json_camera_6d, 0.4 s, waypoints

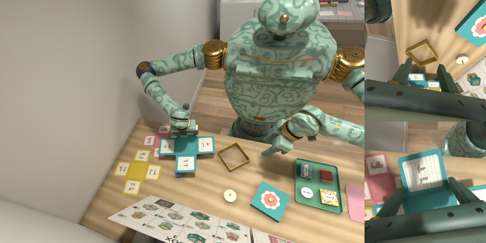R 19 57 951, 14 35 93, 99 -7 -13, 95. L 327 98 750, -25 48 84, -33 77 -55, 54. Base. Camera 859, -14 -60 -78
{"right": {"position": [0.019, 0.057, 0.951], "rotation": [-0.016, -0.935, 0.354, 0.989, -0.065, -0.129], "gripper": 0.095}, "left": {"position": [0.327, 0.098, 0.750], "rotation": [0.908, 0.418, 0.033, -0.334, 0.768, -0.546], "gripper": 0.054}, "base": [0.000, 0.000, 0.000]}

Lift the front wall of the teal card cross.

{"right": {"position": [0.156, 0.082, 0.911], "rotation": [-0.350, -0.863, 0.364, 0.935, -0.343, 0.086], "gripper": 0.089}, "left": {"position": [0.327, 0.098, 0.750], "rotation": [0.909, 0.416, 0.033, -0.332, 0.769, -0.546], "gripper": 0.054}, "base": [0.000, 0.000, 0.000]}
